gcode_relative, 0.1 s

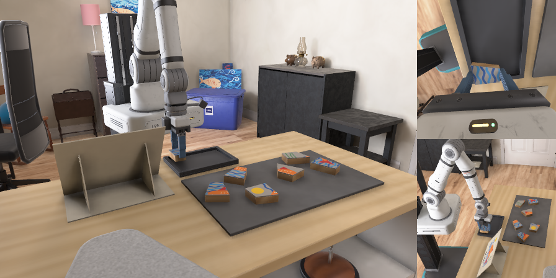R 375 -73 826, 0 0 -100, 97 -24 0, 60. Base. Camera 1161 -561 1179, -75 58 -33, 62 78 -3

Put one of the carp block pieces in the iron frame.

G91 G1 X-0.5 Y-0.2 Z-2.1 A0.0 B0.0 C0.0 S55.9
